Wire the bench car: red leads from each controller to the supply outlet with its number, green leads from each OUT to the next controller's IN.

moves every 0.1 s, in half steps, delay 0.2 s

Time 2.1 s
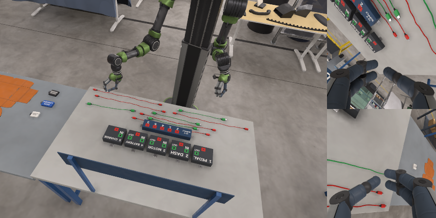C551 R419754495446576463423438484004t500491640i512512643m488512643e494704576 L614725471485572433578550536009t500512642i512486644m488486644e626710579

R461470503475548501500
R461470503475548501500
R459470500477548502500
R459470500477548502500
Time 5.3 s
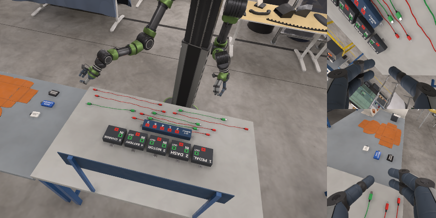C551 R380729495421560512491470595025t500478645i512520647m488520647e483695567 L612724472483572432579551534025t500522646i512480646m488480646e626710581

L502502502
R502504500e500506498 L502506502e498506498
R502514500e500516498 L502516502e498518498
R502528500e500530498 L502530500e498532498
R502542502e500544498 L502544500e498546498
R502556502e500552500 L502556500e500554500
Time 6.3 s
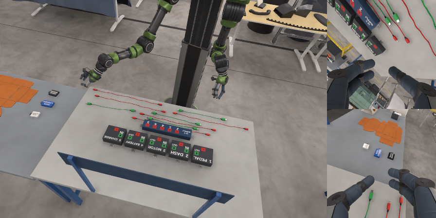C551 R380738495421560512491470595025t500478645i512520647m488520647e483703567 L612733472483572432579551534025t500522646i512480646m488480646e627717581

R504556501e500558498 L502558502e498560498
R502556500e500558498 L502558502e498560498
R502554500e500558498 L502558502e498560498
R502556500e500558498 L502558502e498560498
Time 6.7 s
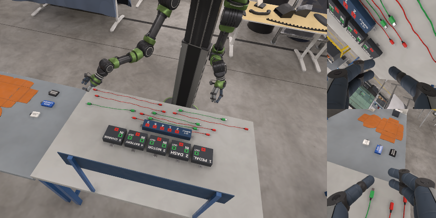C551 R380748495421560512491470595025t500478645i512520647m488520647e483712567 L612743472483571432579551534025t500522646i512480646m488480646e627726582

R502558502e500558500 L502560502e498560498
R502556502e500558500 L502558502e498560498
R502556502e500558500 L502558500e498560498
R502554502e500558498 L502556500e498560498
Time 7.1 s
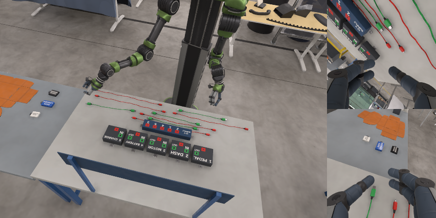C551 R380757495421560512491470595025t500478645i512520647m488520647e483721567 L612752472483572432579551534025t500522646i512480646m488480646e627735582

R502554500e500558498 L502556500e499560496
R502556500e500558498 L502558500e498560498
R502556500e500558498 L502558502e498560498
R502558502e500558500 L502560502e498560498
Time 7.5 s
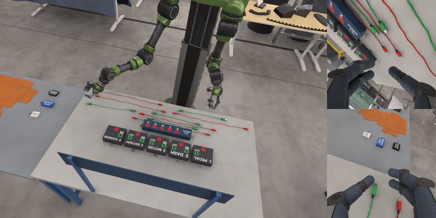C551 R380765495421560512491470595025t500478645i512520647m488520647e483730567 L612761472483571432579551534025t500522646i512480646m488480646e627744582

R502558502e500560500 L502560502e498560500
R502554502e500560500 L502554502e499562496
R502544502e498558498 L502546500e498562491
R502532500e498544498 L502532500e498548491
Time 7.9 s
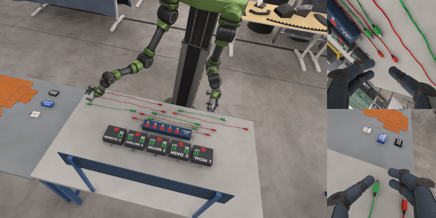C551 R380775495421560512491470595025t500478645i512520647m488520647e483739567 L612770472483572432579551534025t500522646i512480646m488480646e627753582

hold
hold
hold
hold
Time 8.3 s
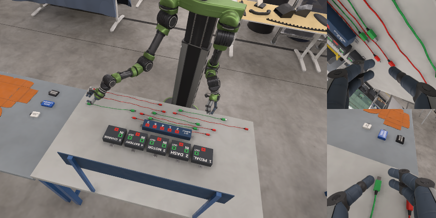C551 R380781495421560512491470595025t500478645i512520647m488520647e483746567 L612776472483572432579551534025t500522646i512480646m488480646e626761581

R502494502
R502488500
R502486500
R502490498
R502502498498500502500
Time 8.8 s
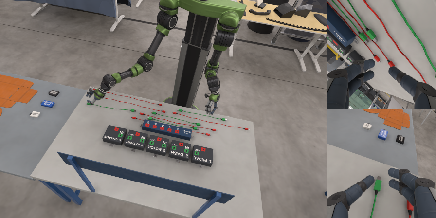C551 R380780495421560512491470595025t500478645i512520647m488520647e483747567 L612776472483572432579551534025t500522646i512480646m488480646e626762581

R502512500
R502514500
R502510502500500500500
hold
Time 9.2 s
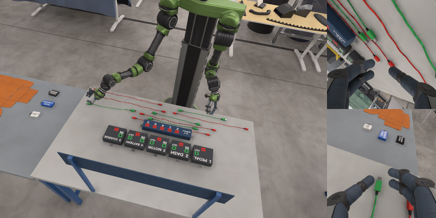C551 R380780494421560511491470595025t500478645i512520647m488520647e483747566 L612776472483572432579551534025t500522646i512480646m488480646e626762581

hold
hold
hold
R500516502
R499534504
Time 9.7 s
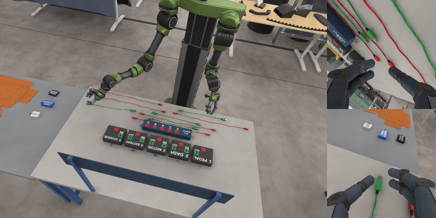C551 R380782494421560511491470595025t500478645i512520647m488520647e483747567 L612776472483572432579551534025t500522646i512480646m488480646e626762581

R499552506
R499558506
R499554504
R500546502t500504500i500496500m500496500
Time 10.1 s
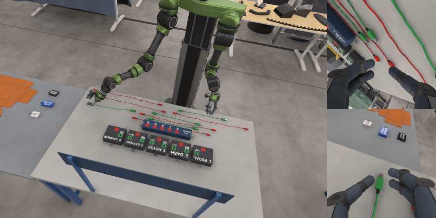C551 R380787495421560512491470595025t500478645i512520647m488520647e483747567 L612776472483572432579551534025t500522646i512480646m488480646e626762581

R502532502i500495500m500495500
R502520502t500504500i500495500m500495500
R502510502t500504500i500495500m500495500
Rt500504500i500495500m500495500
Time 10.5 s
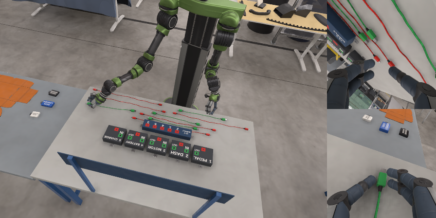C551 R379794495421560512491470595019t500481645i512517647m488517647e483747566 L612776472483572432579551534025t500522646i512480646m488480646e626762581

Rt500504500i500495500m500495500
Rt500499500i500495500m500499500
Rt500499500i500494500
Ri500494500
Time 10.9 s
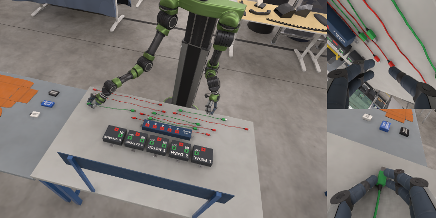C551 R379795495421560511491470595012t500484645i512512647m488514647e483747567 L612776472483572432579551534025t500522646i512480646m488480646e626762581

Ri500494500
Rt500510496i500494496m500491496
Rt500519491i500488493m500483493
hold
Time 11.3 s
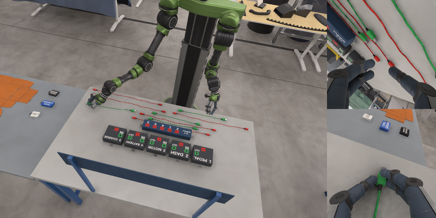C551 R379795495421560511491470595009t500483645i512505647m488514647e483747566 L612776472483572432579551534025t500522646i512480646m488480646e626762581

Rm500482492
Rt500514494m500479491
R502496500t500517492i500493496m500476489
R502486500t500522488i500489493m500471485
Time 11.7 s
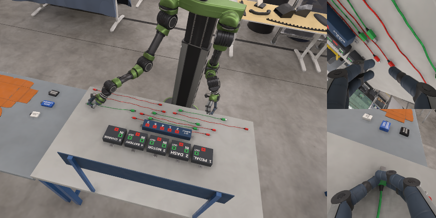C551 R379795495421560511491470595000t500489643i512498642m488515647e483747566 L612776472483572432579551534025t500522646i512480646m488480646e626762581

R504472501t500524487i500488493m500470485
R506438499497498504500t500524486m500469483
R515404499495496507500t500524486i500489493m500468483
R525374499491494515500t500525486i500489493m500467482
R535358497488492520500i500488493
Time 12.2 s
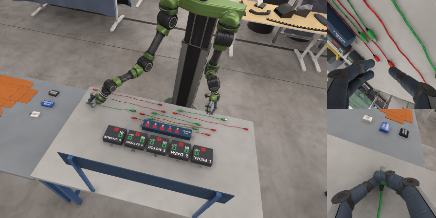C551 R380792495421560511491470595000t500490642i512495641m488515647e483747567 L612776472483572432579551534025t500522646i512480646m488480646e626762581

R543358498485490524500t500527484i500487491m500465480
R545360497485490526500t500528483i500486491m500464479
R547366497485490526500
R547368497485490526500
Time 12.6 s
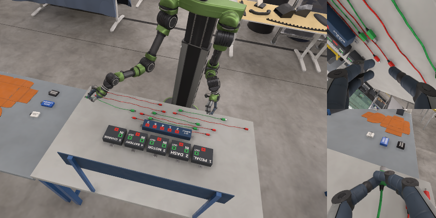C551 R384772494416554505489475596000t500490642i512494640m488515647e488751570 L612776472483572432579551534025t500522646i512480646m488480646e626762581

R549368497485490526500m500463478
R549370497485490524500
R551370498487490524500
R551372498487490524500
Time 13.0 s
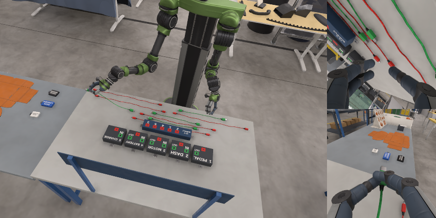C551 R390752493409542496487481597000t500490642i512494640m488515647e493754573 L612776472483572432579551534025t500522646i512480646m488480646e626762581

R551370498487490524500
R549370497487490524500
R552372494488490522500
R553374488488488520500
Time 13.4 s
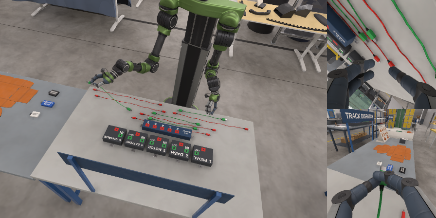C551 R398732492405530488483486598000t500490642i512494640m488515647e496755574 L612776472483572432579551534025t500522646i512480646m488480646e626762581

R556378476488488520500
R558382462490486518500
R560394444493484517500
R561408426497482514500
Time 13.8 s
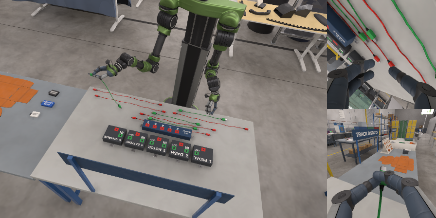C551 R405715491404520482480490597000t500490642i512494640m488515647e496754572 L612776472483572432579551534025t500522646i512480646m488480646e626762581

R559426407502482511500t500527484m500462477
R557446393507480507500
R553464384511480504500
R552478378516480501500
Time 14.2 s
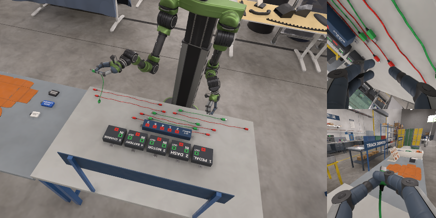C551 R415698480404510472471491595000t500490642i512494640m488515647e496751564 L612776472483572432579551534025t500522646i512480646m488480646e626762581

R549488375518482499500
R549494375520482500500
R547498375522482500500
R547500375525482499500
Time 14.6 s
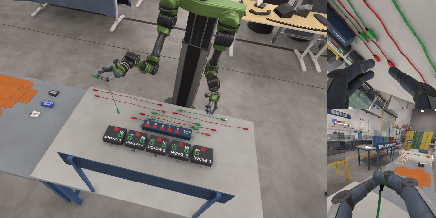C551 R422693461407511464462484591000t500490642i512494640m488515647e495744553 L612776472483572432579551534025t500522646i512480646m488480646e626762581

R547502373527482499500
R547502373529482497500t500526485i500487491m500462476
R547504375531482498500
R546506378533484496500
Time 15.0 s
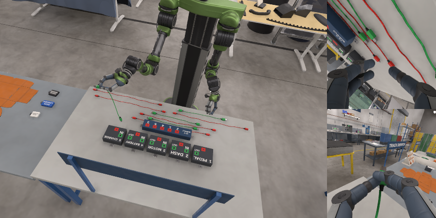C551 R429694441411516458455473585000t500490642i512494640m488515647e496735542 L612776472483572432579551534025t500522646i512480646m488480646e626761581

R538506399529486497500
R531504424523488496500
R519502457
hold
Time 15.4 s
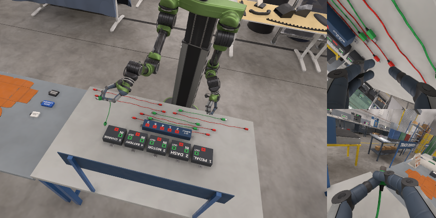C551 R435695424414524454448462577000t500490642i512494640m488514647e497721530 L612776472483572432579551534025t500522646i512480646m488480646e626761581

R505498495504498499500
Rt500526486m500461475
hold
hold
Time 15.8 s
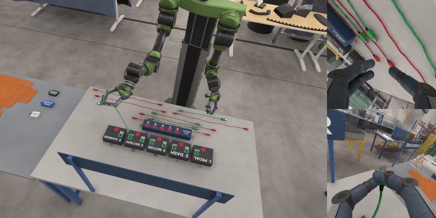C551 R438696416417529453445456571000t500490642i512494640m488514647e497715527 L613776472483572432579551534025t500522646i512480646m488480646e626761581

hold
B503500502
B510501508
B521503516
